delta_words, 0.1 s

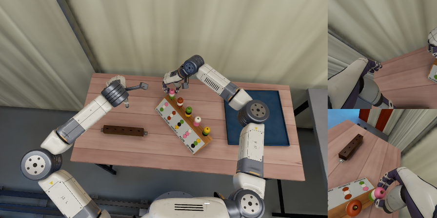R 22 993 549, 5 99 -14, -97 8 23, 26, tips 15 23 125, 24 65 125, 6 64 126, -10 43 56, -22 41 51. L -188 845 455, 0 100 0, 25 0 -97, 96, tips 15 12 123, 21 -106 124, 4 -106 125, -13 -107 122, -28 -104 102. Base. Camera 1151, -2 91 41, 100 2 0

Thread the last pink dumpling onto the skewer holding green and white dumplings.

R right 0 open 10t500495500i500507500m500509500r500500501l501499502 L right 0 B500500500
